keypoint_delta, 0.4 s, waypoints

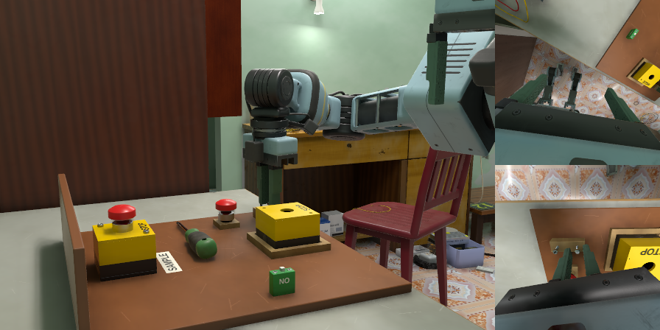R 39 250 967, 0 100 0, 56 0 -83, 22. L 267 38 600, 0 100 0, -61 0 79, 110. Base. Camera 312, 0 19 98, 100 1 0

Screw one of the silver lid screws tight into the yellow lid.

R500500500512500482488500518 B500500500
